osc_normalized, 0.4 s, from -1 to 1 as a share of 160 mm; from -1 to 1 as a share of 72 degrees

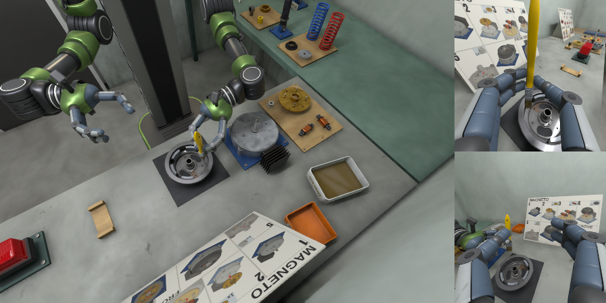R 498 -261 261, 91 41 0, 41 -91 0, 65, tips 0 -42 145, 12 41 146, -12 41 146. L 594 -103 147, 59 -77 -24, -80 -61 -2, 5, tips 0 11 145, 12 -11 146, -12 -12 146. Base. Camera 884 -219 665, -40 28 -87, 54 84 1

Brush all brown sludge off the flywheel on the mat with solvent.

[0.000, 0.000, 0.000, 0.000, 0.000, 0.000, -0.04, 0.000, 0.000, 0.000, 0.000, 0.000, 0.000, 0.000, 0.000, 0.000, -0.003, -0.130, -0.149, 0.098, 0.060, -0.169, 1.00, 0.000, 0.000, 0.000, 0.000, 0.000, 0.000, 0.000, 0.000, 0.000, 0.000, 0.000, 0.000]
